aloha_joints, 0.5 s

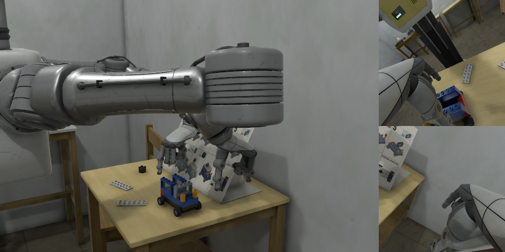R joints 66 85 -69 128 -125 63 -101, 522 -287 195, 2 9 -100, 99 -14 0, 56, tips 11 2 134, 16 100 136, 7 47 80, -11 43 71. L joints 82 30 -82 82 128 -91 -107, 545 34 127, -7 0 -100, 99 15 -7, 67, tips 9 7 134, 16 -105 135, 7 -47 80, -11 -43 71. Torso joints 711. Base. Camera -83 -928 566, 57 78 -25, 81 -59 0
[1.437, 0.522, -1.430, 1.427, 2.226, -1.587, -1.870, 0.65, 0.009, 0.007, 0.134, 0.016, -0.105, 0.135, 0.007, -0.047, 0.080, -0.011, -0.043, 0.071, 1.148, 1.490, -1.207, 2.228, -2.178, 1.091, -1.764, 0.54, 0.011, 0.002, 0.134, 0.016, 0.100, 0.136, 0.007, 0.047, 0.080, -0.011, 0.043, 0.071, 0.711, 0.000, 0.000, 0.000]

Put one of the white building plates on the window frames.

[1.354, 0.896, -1.546, 2.028, 2.101, -1.016, -1.332, 0.37, 0.013, -0.013, 0.128, 0.016, -0.084, 0.125, 0.007, -0.047, 0.080, -0.011, -0.043, 0.071, 1.150, 1.493, -1.206, 2.226, -2.172, 1.090, -1.769, 0.53, 0.011, 0.002, 0.134, 0.016, 0.100, 0.136, 0.007, 0.047, 0.080, -0.011, 0.044, 0.071, 0.709, 0.000, 0.000, 0.000]
